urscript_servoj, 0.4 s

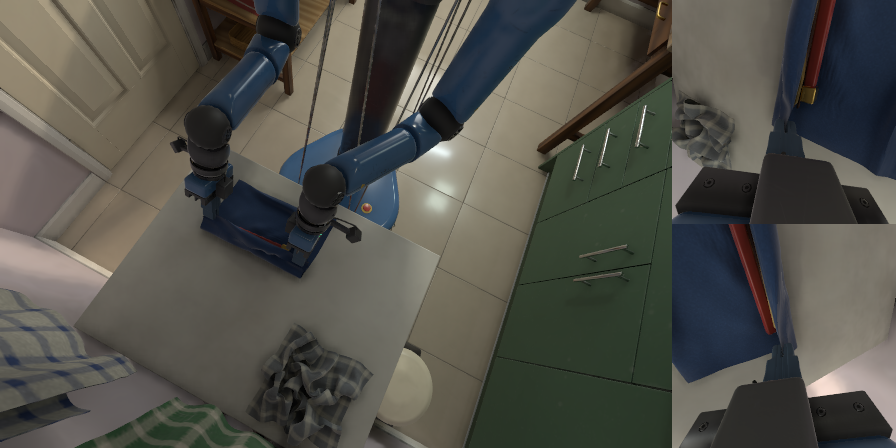R joints -7 -5 111 -3 -81 -83, 497 -174 833, 44 0 -90, 90 0 44, 2. L joints -26 1 105 -11 -82 -65, 498 59 831, 44 0 -90, -90 0 -44, 2. Torso joints 678. Base. Camera 605 140 1521, -30 -6 -95, -45 89 8
servoj([-0.1306, -0.0847, 1.9456, -0.0589, -1.4055, -1.4409]) # right
rq_move(249) # right
servoj([-0.4565, 0.0088, 1.8408, -0.1983, -1.4343, -1.1311]) # left
rq_move(249) # left
set_torso([0.678])
set_base([0.000, 0.000, 0.0000])

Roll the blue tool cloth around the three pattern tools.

servoj([-0.1454, -0.1842, 1.9561, -0.0804, -1.2295, -1.4168]) # right
rq_move(255) # right
servoj([-0.4998, -0.0782, 1.8538, -0.2621, -1.2950, -1.0628]) # left
rq_move(241) # left
set_base([0.000, 0.000, 0.0001])
